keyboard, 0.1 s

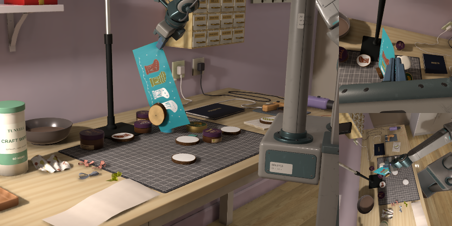R -27 182 1633, -35 69 64, 59 -37 72, 2. Camera 516, 0 25 97, 100 -1 0

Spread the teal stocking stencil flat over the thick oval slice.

> a2 s4 z3
